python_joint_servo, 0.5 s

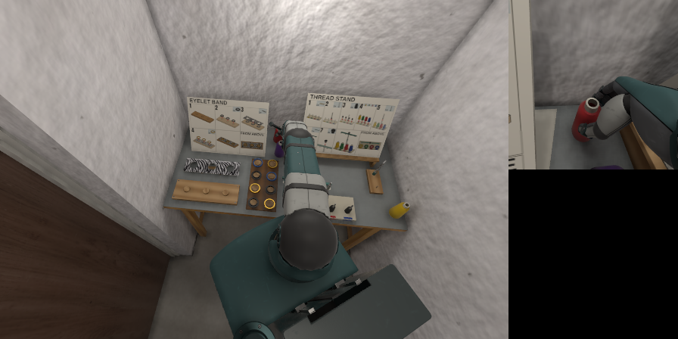R joints 32 103 37 -5 40, 698 -359 80, 41 21 -89, 45 -89 0, 40, tips 15 19 124, 21 74 125, 4 73 125. Torso joints 917. Base. Camera 1 143 1073, 46 -23 -86, -44 -90 0
arm.servo_j([0.558, 1.801, 0.643, -0.083, 0.702])
arm.gripper.move(0.040)
arm.move_thumb(0.015, 0.019, 0.124)
arm.move_index(0.021, 0.074, 0.125)
arm.move_middle(0.004, 0.073, 0.125)
torso.move(0.917)
base.move(0.000, 0.000, 0.000)

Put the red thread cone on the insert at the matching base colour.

arm.servo_j([0.562, 1.610, 0.924, -0.190, 0.701])
arm.gripper.move(0.024)
arm.move_thumb(0.016, 0.034, 0.122)
arm.move_index(0.020, 0.063, 0.123)
arm.move_middle(0.004, 0.068, 0.124)
